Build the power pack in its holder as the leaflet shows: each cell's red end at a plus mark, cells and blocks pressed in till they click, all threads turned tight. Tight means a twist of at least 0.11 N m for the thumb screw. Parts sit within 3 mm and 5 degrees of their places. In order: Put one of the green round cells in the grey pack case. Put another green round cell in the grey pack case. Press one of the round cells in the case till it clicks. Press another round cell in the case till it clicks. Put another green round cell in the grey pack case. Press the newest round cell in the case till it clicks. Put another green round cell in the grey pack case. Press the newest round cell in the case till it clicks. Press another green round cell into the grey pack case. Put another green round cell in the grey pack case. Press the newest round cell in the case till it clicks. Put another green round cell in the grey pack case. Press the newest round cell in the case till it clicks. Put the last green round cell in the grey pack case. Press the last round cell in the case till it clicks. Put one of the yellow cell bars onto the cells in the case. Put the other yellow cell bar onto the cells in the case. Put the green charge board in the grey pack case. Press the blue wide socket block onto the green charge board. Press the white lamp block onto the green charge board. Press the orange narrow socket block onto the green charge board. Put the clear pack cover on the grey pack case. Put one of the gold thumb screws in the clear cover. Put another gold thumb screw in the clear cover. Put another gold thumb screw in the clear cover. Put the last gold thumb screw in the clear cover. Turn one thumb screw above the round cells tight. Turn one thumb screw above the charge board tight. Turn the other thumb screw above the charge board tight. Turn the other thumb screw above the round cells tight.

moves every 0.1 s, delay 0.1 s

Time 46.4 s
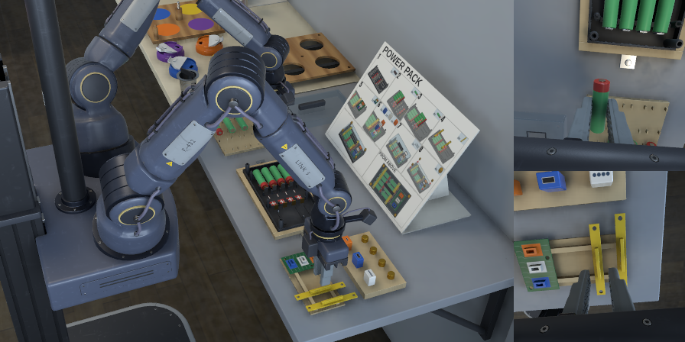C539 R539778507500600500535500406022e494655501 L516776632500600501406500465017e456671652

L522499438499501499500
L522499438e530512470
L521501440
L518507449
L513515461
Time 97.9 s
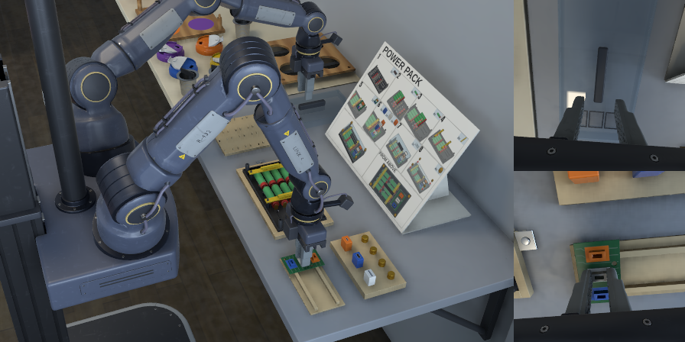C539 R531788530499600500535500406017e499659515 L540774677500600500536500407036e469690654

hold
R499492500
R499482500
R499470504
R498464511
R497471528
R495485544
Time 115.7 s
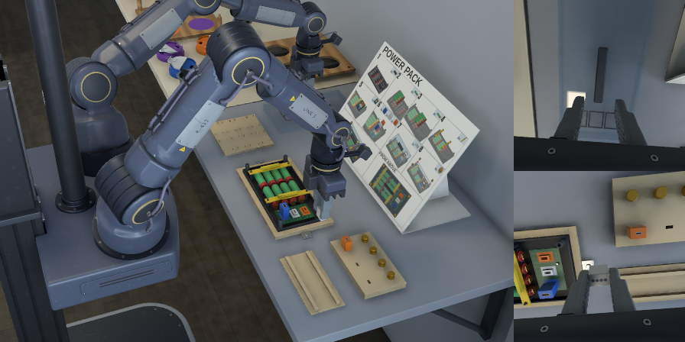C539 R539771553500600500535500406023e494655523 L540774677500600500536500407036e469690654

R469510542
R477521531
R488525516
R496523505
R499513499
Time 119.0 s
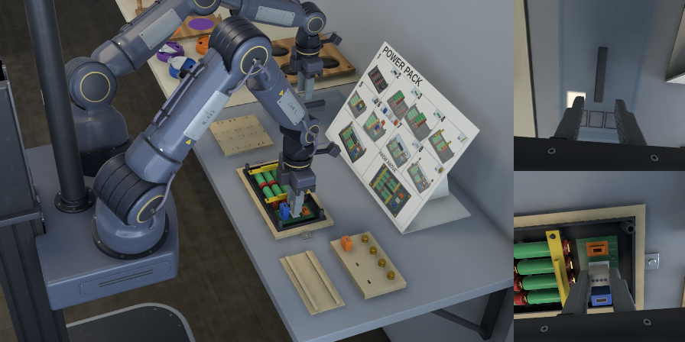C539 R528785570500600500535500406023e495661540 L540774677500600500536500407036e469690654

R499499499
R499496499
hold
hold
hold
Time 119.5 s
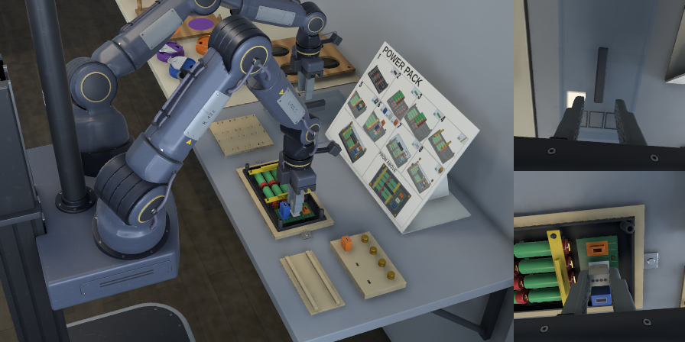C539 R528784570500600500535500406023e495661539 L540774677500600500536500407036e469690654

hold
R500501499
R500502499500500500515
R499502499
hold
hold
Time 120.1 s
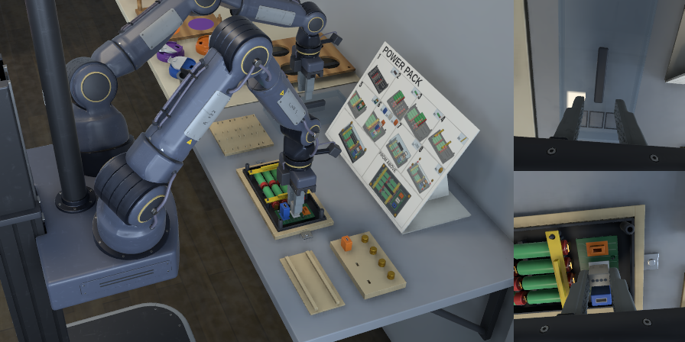C539 R528784570500600500535500406025e495661539 L540774677500600500536500407036e469690654

hold
hold
R500498500
R500492500
R500483499
R502473495500499500500
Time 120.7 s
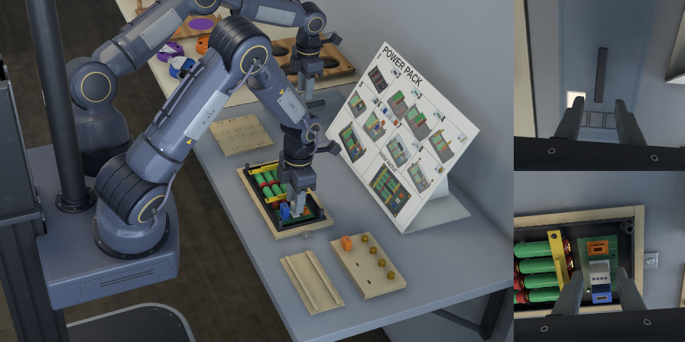C539 R528783570500600500535500406038e495660539 L540774677500600500536500407036e469690654

R507467490
R519476479500498500500
R531490467500498500500
R538501460500497500500
R540503457500497500500
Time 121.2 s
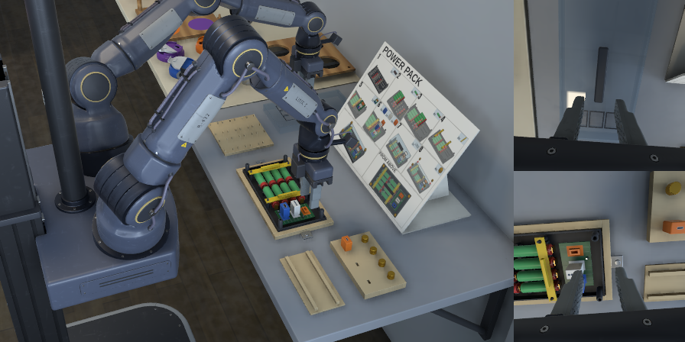C539 R538772560500600500538500407038e493656529 L540774677500600500536500407036e469690654

R538504458500497500500
R535503462500497499500
R527503471
R516501482
R507500491
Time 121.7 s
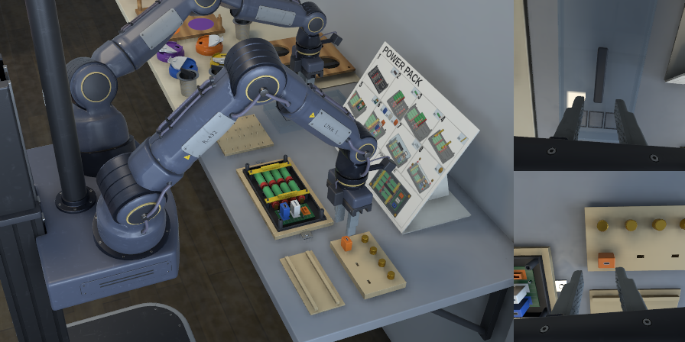C539 R555774541500600500542500409038e502661518 L540774677500600500536500407036e469690654

hold
hold
hold
R499500500500499500500
R499501500500500500500
R499504499500503500500
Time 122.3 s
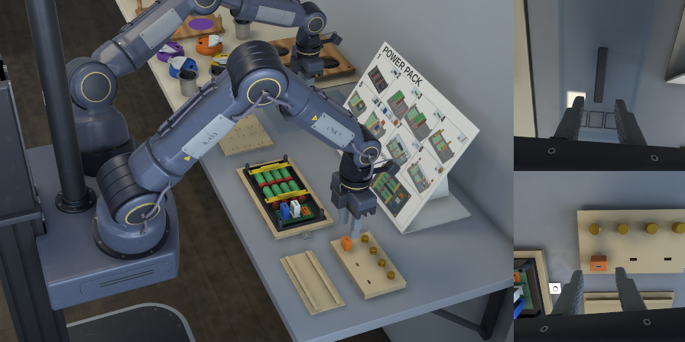C539 R556774540500600500543500409038e503662518 L540774677500600500536500407036e469690654

R499509499500505500500
R499516500500505500500
R499520500500504500500
R498519500
R499513500500501500462
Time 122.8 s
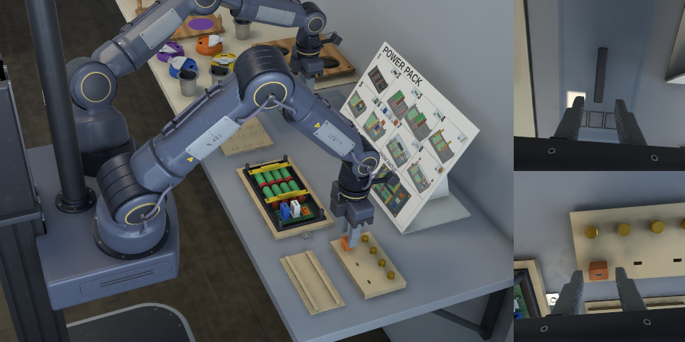C539 R556782540500600500536500407038e505665520 L540774677500600500536500407036e469690654

R499508500
hold
hold
hold
hold
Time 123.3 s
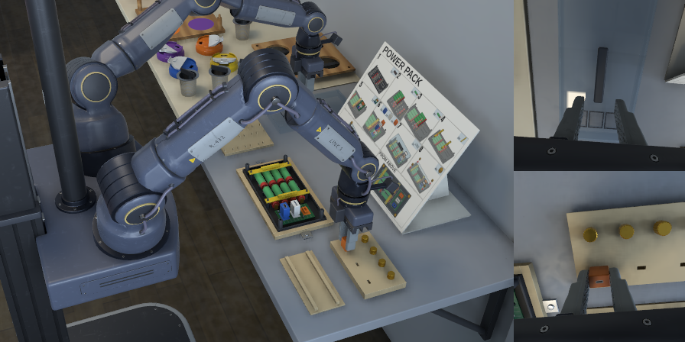C539 R556785540500600500535500406024e507667521 L540774677500600500536500407036e469690654

hold
hold
R499489499
R498479501
R494468507
R487466517
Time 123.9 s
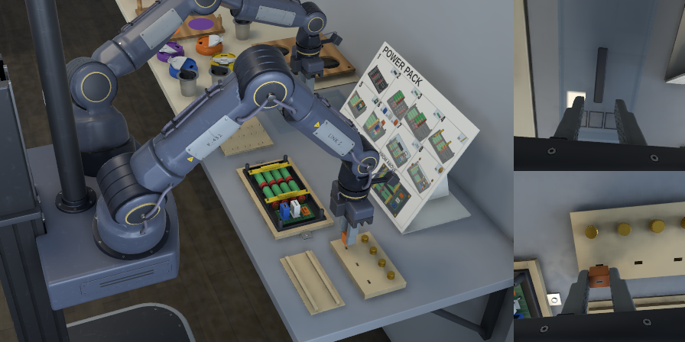C539 R555779540500600500535500406023e505665520 L540774677500600500536500407036e469690654

R477476533
R468490547
R463498554
R463501552
R470511542
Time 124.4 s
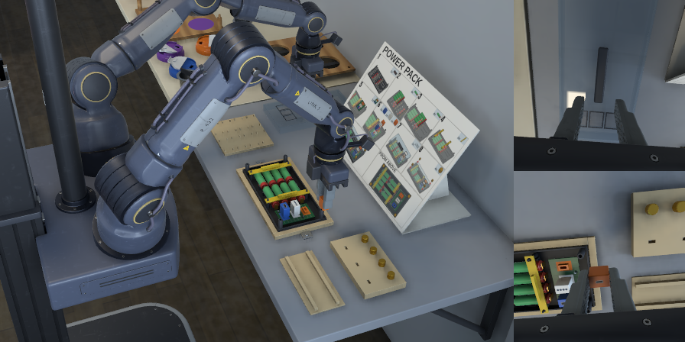C539 R542771561500600499535499406023e496658528 L540774677500600500536500407036e469690654

R478522530
R488526515
R495523505
R499513500
R500504499
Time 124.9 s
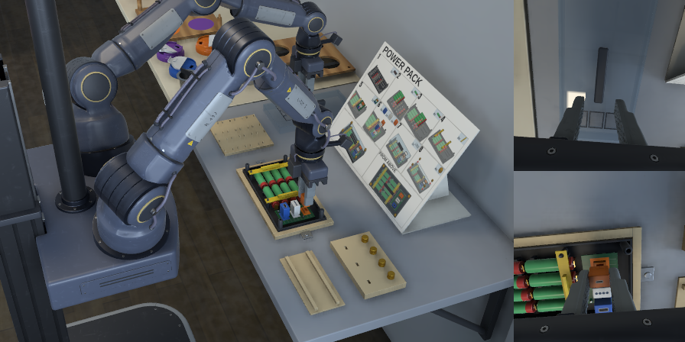C539 R535782572500600499535500406023e497662539 L540774677500600500536500407036e469690654

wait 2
R500499499
R500501499
R500504499
R500506499
R500504499
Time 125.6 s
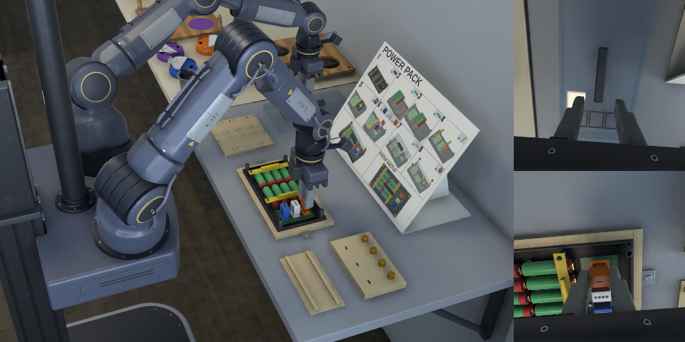C539 R535783572500600500535500406023e498663540 L540774677500600500536500407036e469690654

hold
hold
R499502499
R499505499
R499507499
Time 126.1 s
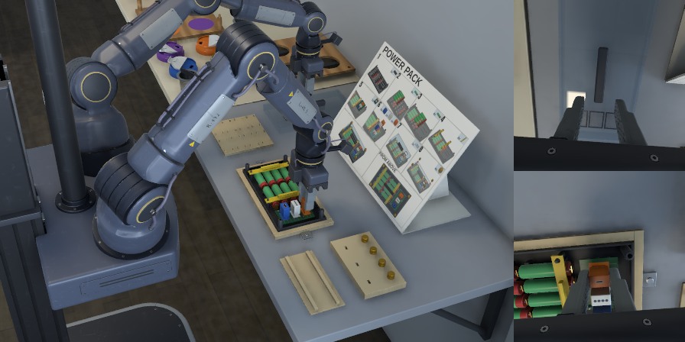C539 R535784572500600500535500406023e498664540 L540774677500600500536500407036e469690654

R499509499
R499509499
hold
R499505499
R499502499
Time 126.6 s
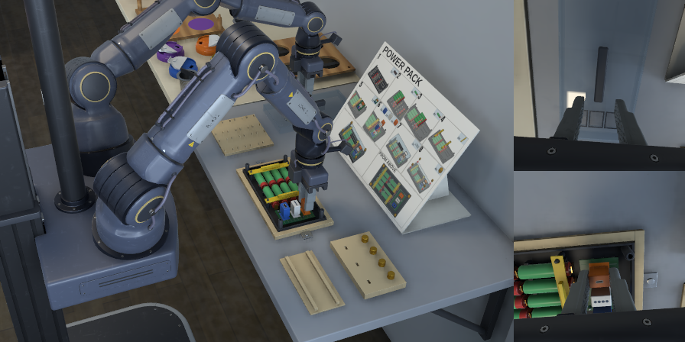C539 R535785572500600500535500406023e499664540 L540774677500600500536500407036e469690654

R499499499
R499496499
hold
hold
hold
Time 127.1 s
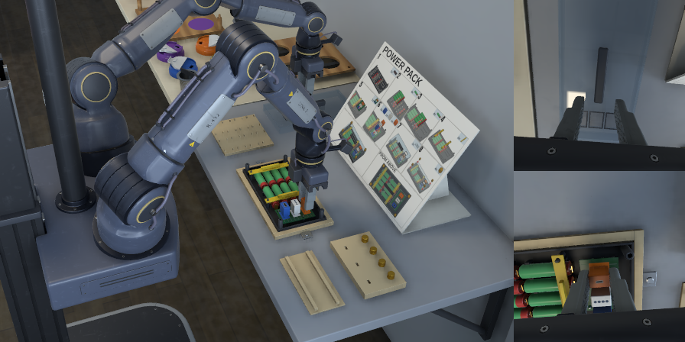C539 R535784572500600500535500406023e498664540 L540774677500600500536500407036e469690654

hold
R500501499
R500502499500500500515
R499502499
hold
hold
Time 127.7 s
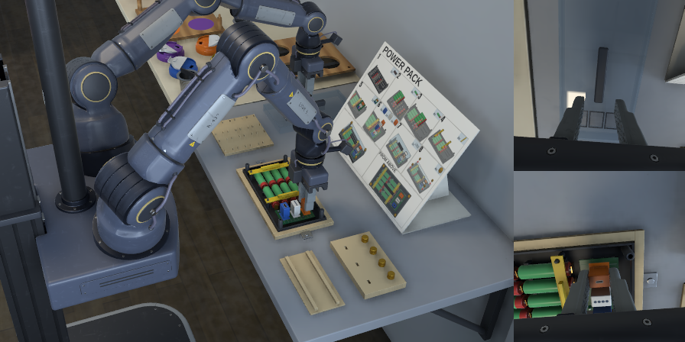C539 R535785572500600500535500406023e499664540 L540774677500600500536500407036e469690654

hold
hold
R500498500 L500500499
R500491500 L504504501
R500483499500500500490 L508509503
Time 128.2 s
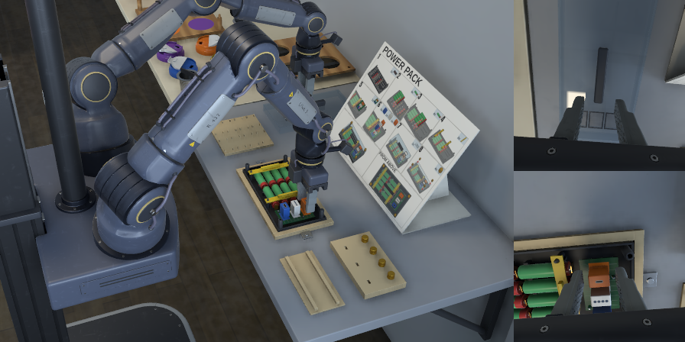C539 R535784572500600500535500406038e498664540 L540774677500600500536500407036e469690654

R502472495 L510516504
R508466488 L509520503500501499500
R519476475 L505520501
R529491461 L501516500
R535501453500500500500 L500509500
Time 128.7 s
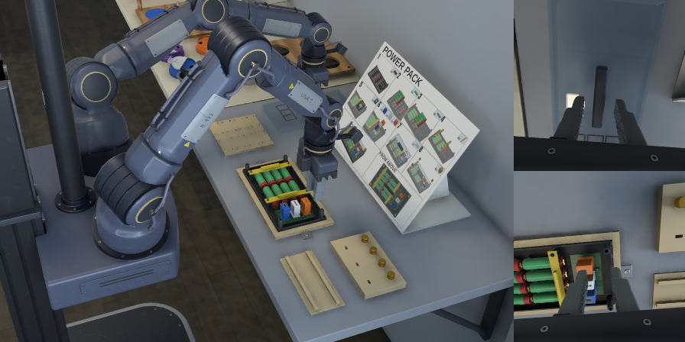C539 R542772563500600500535500406028e497659530 L544784679500600500535499406036e474701654

R536503452
R537504451
R537505451
R538505451
R536504452
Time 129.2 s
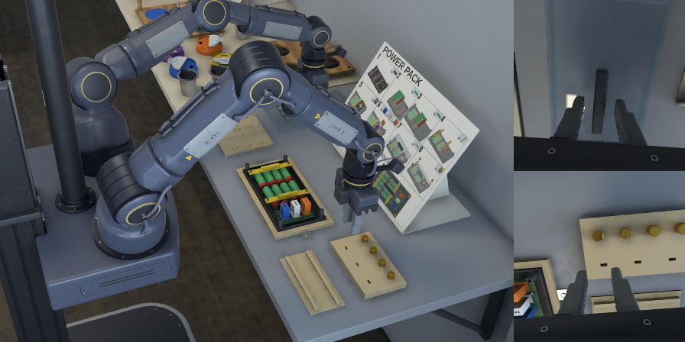C539 R560774540500600500535500406028e504663519 L545785679500600500535500406036e474701654

R535504454
R532504457
R525503467
R515501479
R507500491
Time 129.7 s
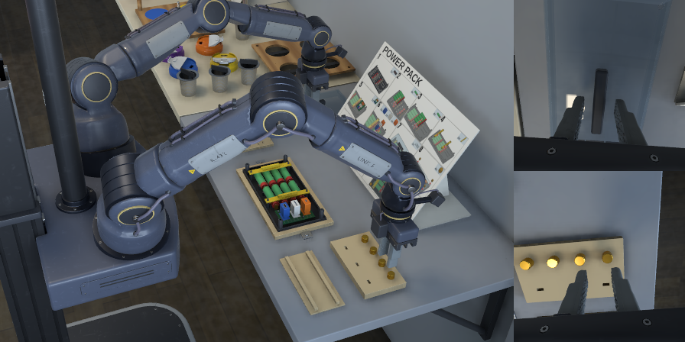C539 R576776518500600500535500406028e512672509 L545785678500600500535500406036e474701654

hold
R499499500
hold
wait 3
R499499501
hold
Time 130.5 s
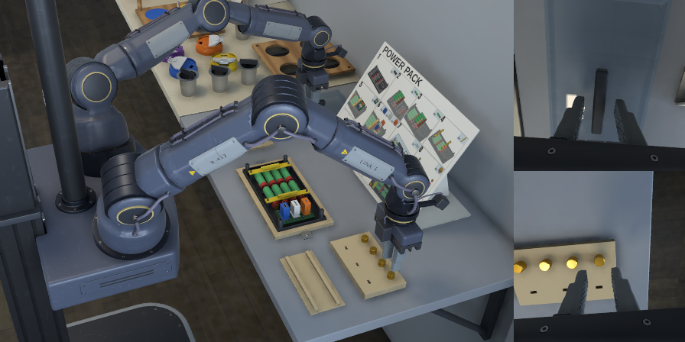C539 R576777517500600500535500406028e512673508 L545785678500600500535500406036e474701654

hold
hold
L499499499500500500464
hold
hold
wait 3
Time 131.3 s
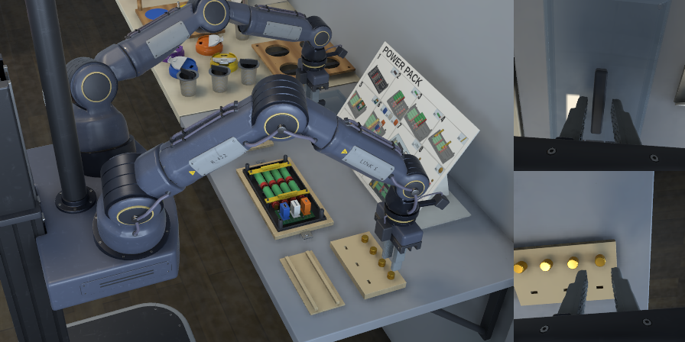C539 R576776517500600500535500406028e512673509 L545785678500600500535500406014e474701654

hold
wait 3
L498491500
L498480500
L498464498500499500500
L495455493500496500500
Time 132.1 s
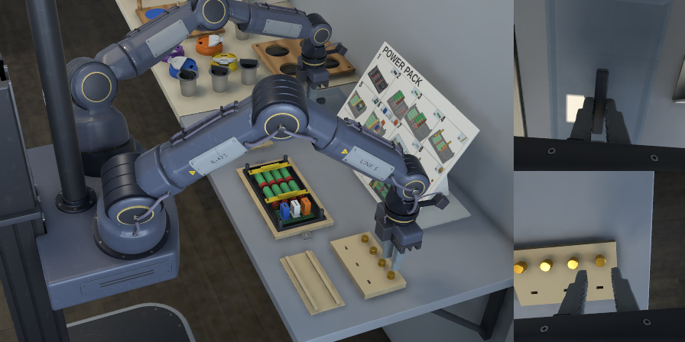C539 R577777517500600500535500406028e512673509 L544782678500600500535500406013e473699654

L486462480500489500500e484463497
L476478466500482500500e478456496
L468491454500476500500
L465496450500473500500
L465498446500472500500
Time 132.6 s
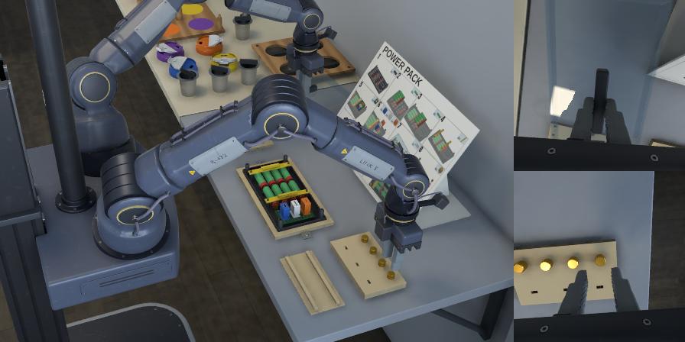C539 R576776517500600500535500406028e512673509 L536767666500600500556500417013e464679651

L467499445499471501500
L472499443499471501500
L478499442499470500500
L485499438500470500500
L492499438500470501500
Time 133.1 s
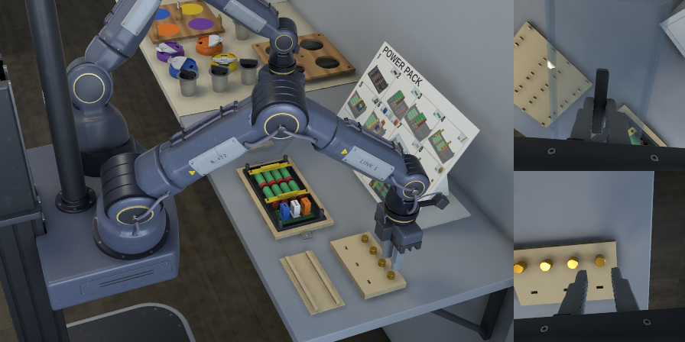C539 R576776517500600500535500406028e512673509 L520767637501600500590500457013e456661638

L500499438500471501500
L504499436500471500500
L507499437500472499500e513501462
L508499440499473499500
L507504448499476500500
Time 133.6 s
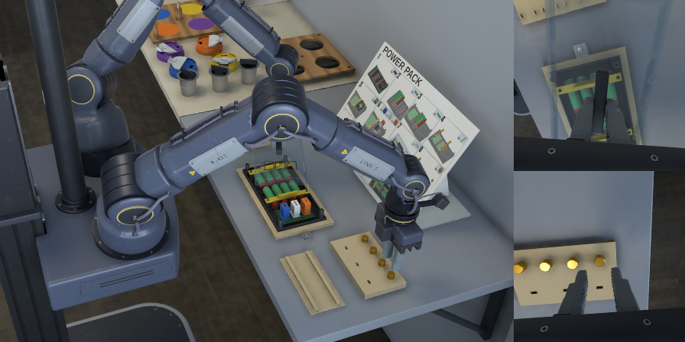C539 R577777517500600500535500406028e512673509 L520767605500600501600500508013e461658618

L505509460500482500500
L502514477500489500500
L500515492
L499510501
hold
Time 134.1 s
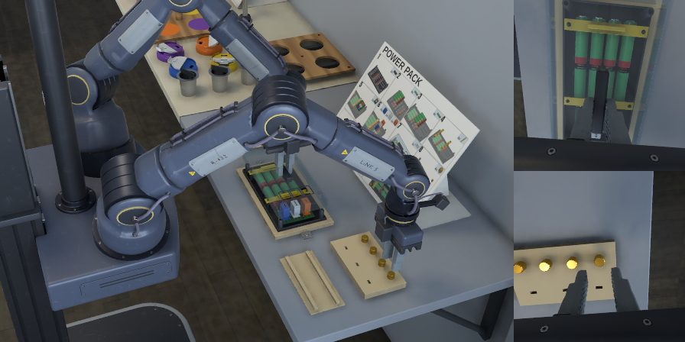C539 R577777517500600500535500406028e512673509 L522773587500600500594500535013e466662605

hold
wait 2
L499499501
L499499502
hold
hold
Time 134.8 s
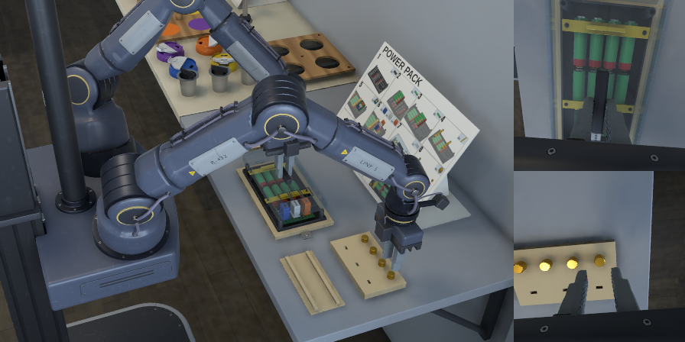C539 R577777517500600500535500406028e512673509 L522774587500600500594500535013e466662605

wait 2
L499500500
L499504500
L499508500
L499510500
L498511501
L499510500
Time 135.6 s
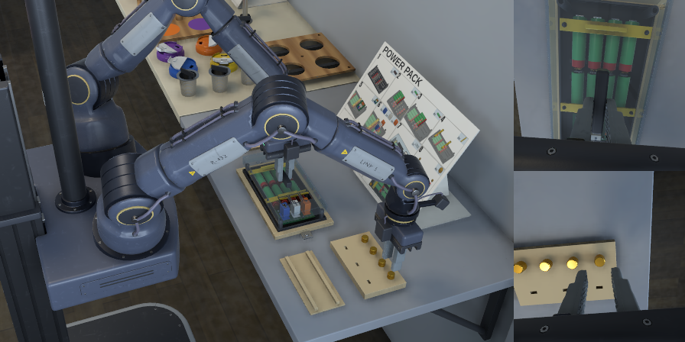C539 R577777517500600500535500406028e512673509 L522777587500600500594500535013e468664604

L499509500
L499505500
hold
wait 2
L499500501500500500522
hold
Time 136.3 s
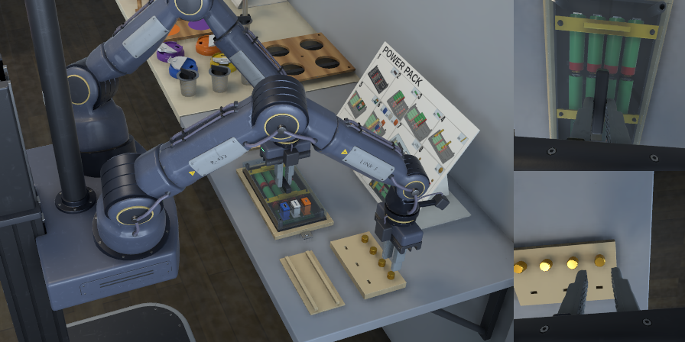C539 R577777517500600500535500406028e512673509 L522781587500600500594500535013e470666604

hold
hold
hold
L498499500
R499500501 L498497500
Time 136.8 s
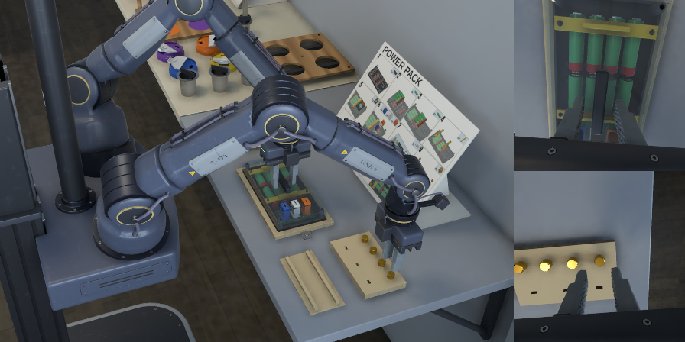C539 R577777517500600500535500406028e512673509 L522781587500600500594500535035e470666604

R501509501 L499490500
R502519501 L499480502500500500492
R502524500 L495469508
R500522500500500500472 L489465516
R499514500 L479474532
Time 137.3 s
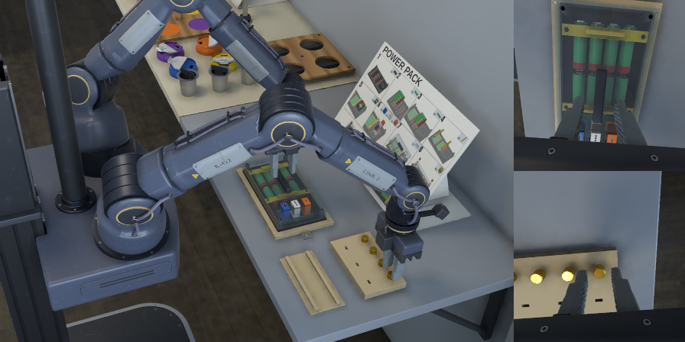C539 R578784517499600500535500406028e515677509 L521772589500600500594500535034e466662605

L470488548500500500500
L465496556e475486536
L465498557
L465498556
L465498556
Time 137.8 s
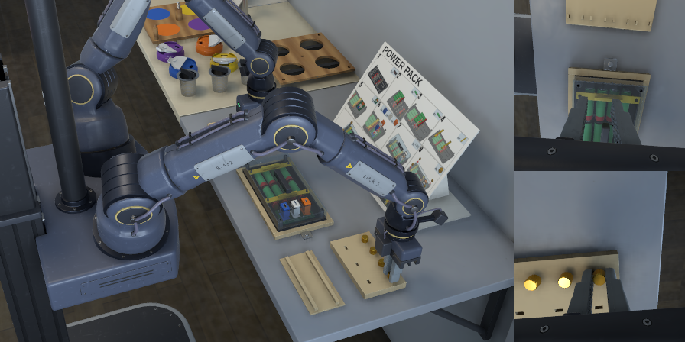C539 R578787517500600500535500406015e517679509 L506767615500600500594500535027e452652620

L465498557
L465498556
L466498554
L468498551
L475498540
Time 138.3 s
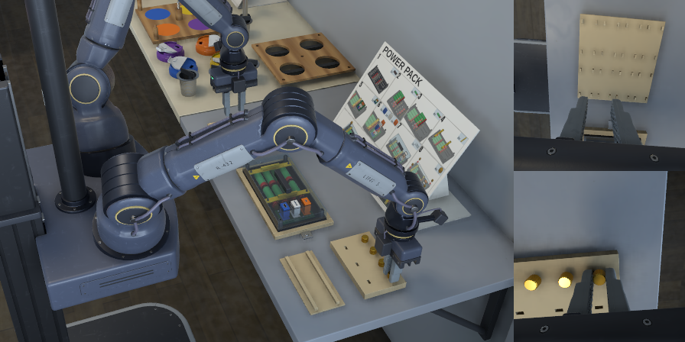C539 R578787517500600500535500406015e517679509 L489766644500600500594500535027e438649634

L483499526
R499499500 L492499512
L497499504
hold
hold
hold
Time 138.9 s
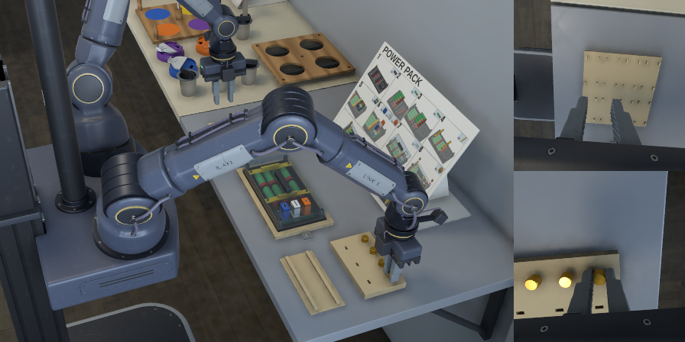C539 R578787517500600500535500406015e517679509 L484765654500600500594500535027e433649639

hold
L500500499
hold
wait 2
R499490500
R499480500
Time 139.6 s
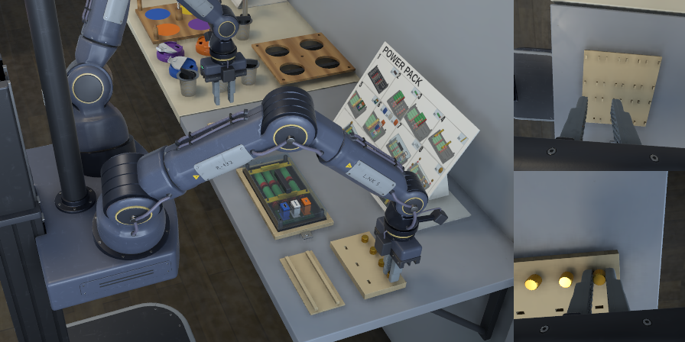C539 R578787517500600500535500406015e517679509 L484766653500600500594500535027e433649638

R498464502
R495455506
R487462522
R478479537500500500500
R472491550 L499500500
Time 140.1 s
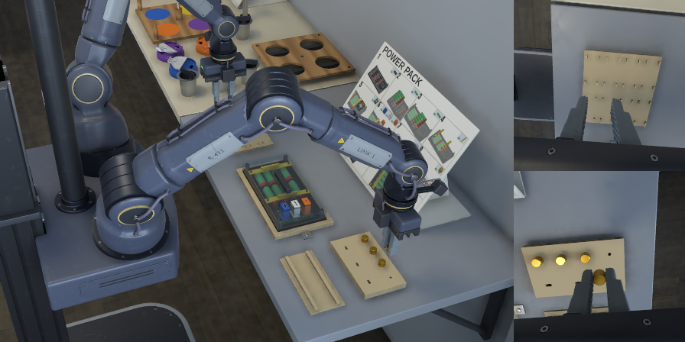C539 R574770523500600500535500406015e510670510 L484765653500600500594500535027e433649638

R469496554
R468499557
R467499556
R468500555
R469499554
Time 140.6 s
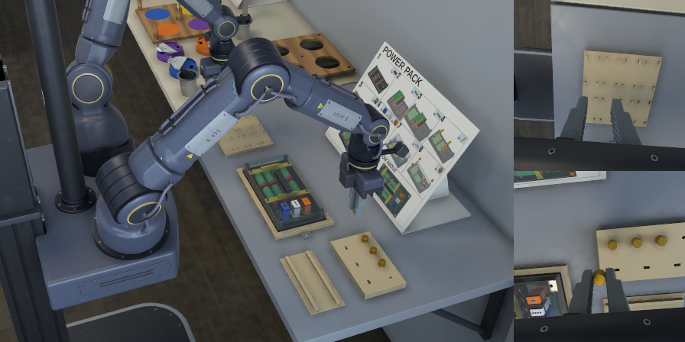C539 R559769552500600499535499406015e503663523 L484766653500600500594500535027e433649638

R468499556
R468499556
R468500555
R468500555
R469499555
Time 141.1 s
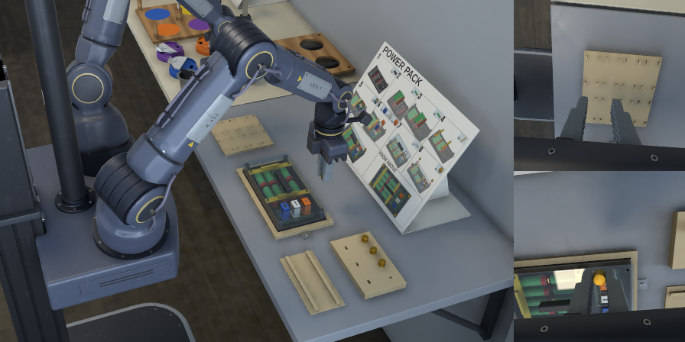C539 R544769582500600499535499406015e498662538 L484766653500600500594500535027e433649638

R469499554
R468499556
R469500554
R473506547
R480513534
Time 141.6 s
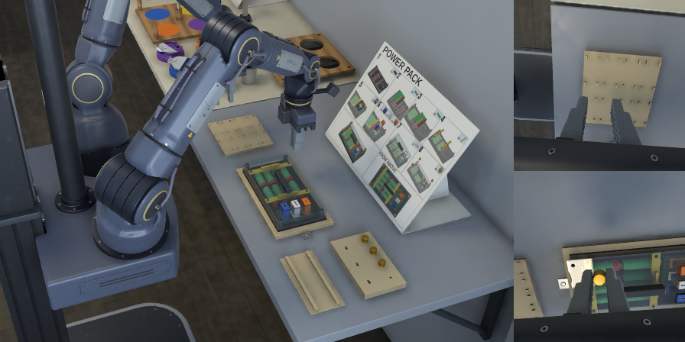C539 R528769611500600499535499406015e490667556 L484766653500600500594500535027e433649638

R488518519
R496517506
R499511499
hold
hold
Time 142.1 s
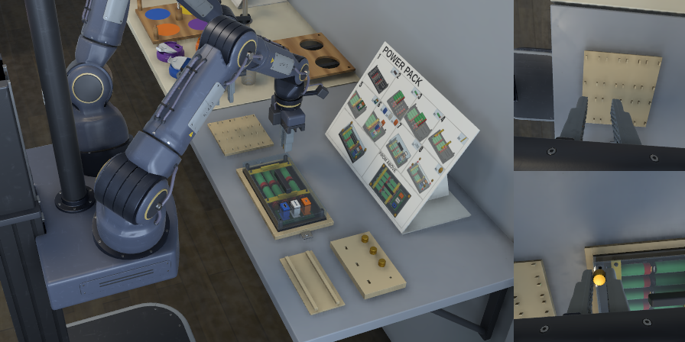C539 R524777618500600500535500406015e489673564 L484766653500600500594500535027e433649638

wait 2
R500499499
R500499498
R500499498
hold
R500499499
hold
R500500499
R499503499
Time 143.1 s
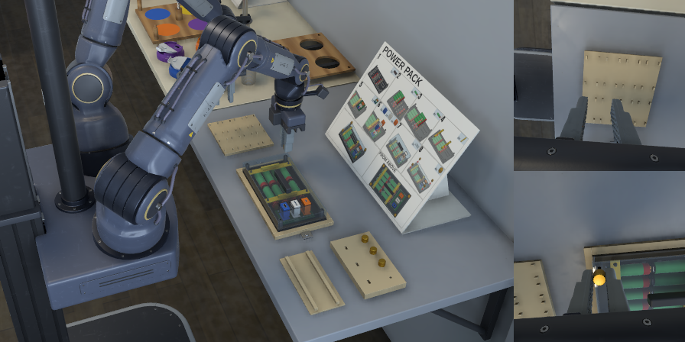C539 R525776618500600500535500406015e489673564 L484766653500600500594500535027e433649638

R499507499
R499509498
R499508498
hold
R499501499
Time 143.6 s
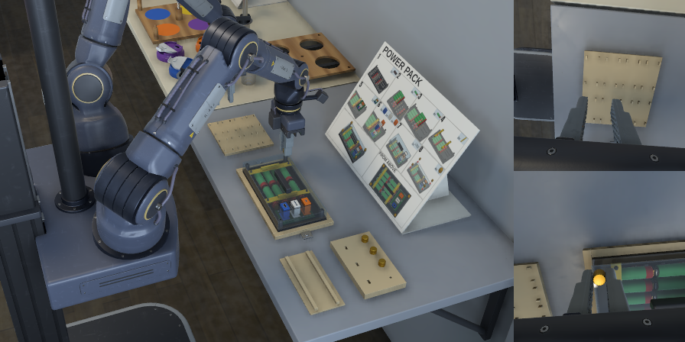C539 R524780618500600500535500406015e490674565 L484766653500600500594500535027e433649638

hold
R500499499
R500499499500500500513
hold
hold
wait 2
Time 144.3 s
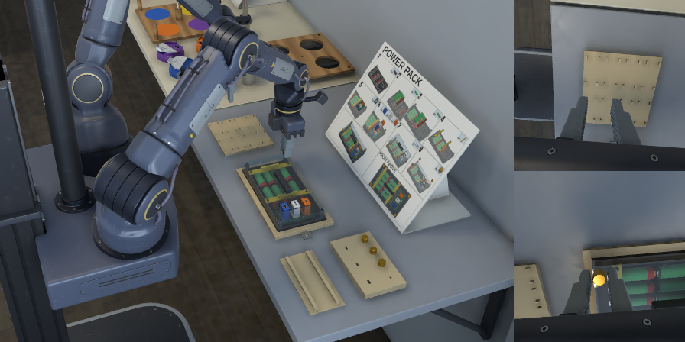C539 R524780618500600500535500406028e490675565 L484766653500600500594500535027e433649638

hold
R499498499
R499490499
R500481497
R505473490
R511473480
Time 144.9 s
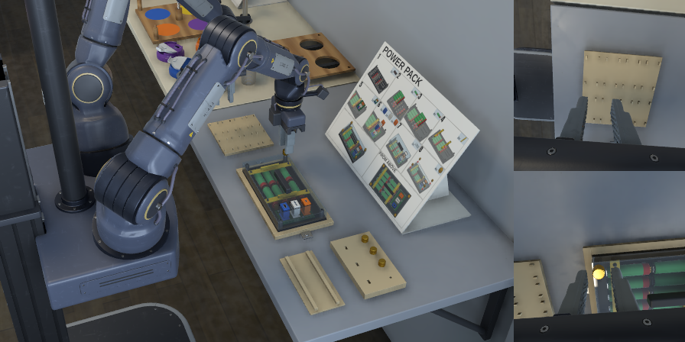C539 R525775617500600500535500406028e490673564 L484766653500600500594500535027e433649638

R520483464
R527496450
R531503443
R532504442
R532504443
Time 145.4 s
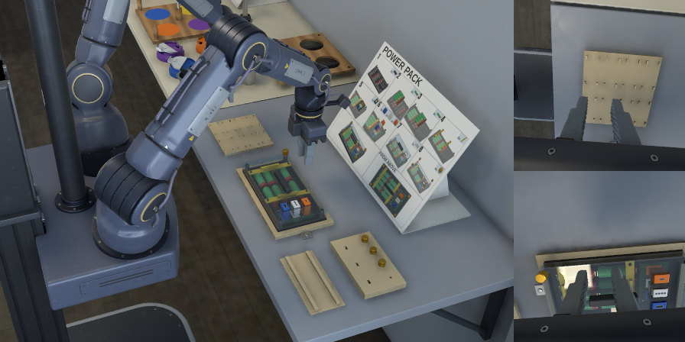C539 R537771595500600500535500406028e494665550 L484766653500600500594500535027e433649638

R531504444
R532504442
R532504443
R532504444
R532504443
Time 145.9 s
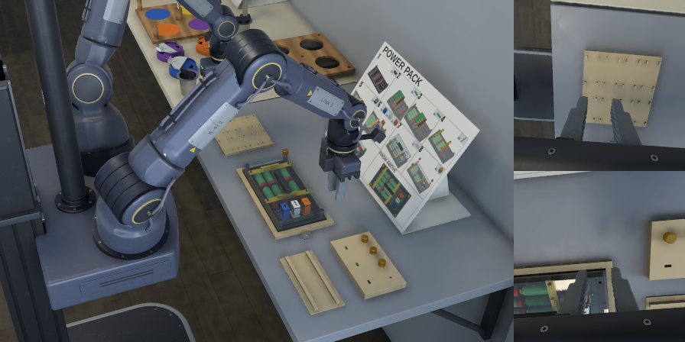C539 R553773565500600500535500406028e502664533 L484766653500600500594500535027e433649638

R532504442
R531504444
R531504445
R529504449
R521503461
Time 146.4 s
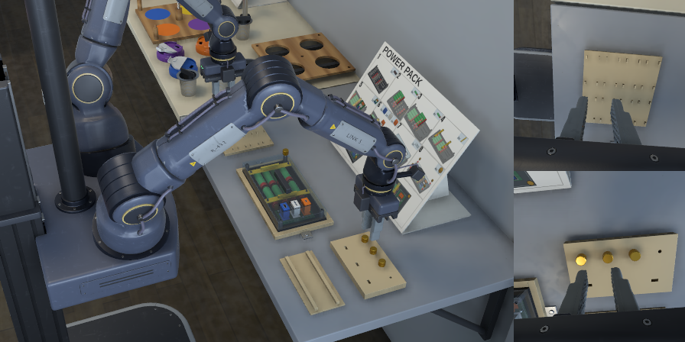C539 R569776536500600500535500406028e509669518 L484766653500600500594500535027e433649638

R513502475
R506500488
hold
hold
hold
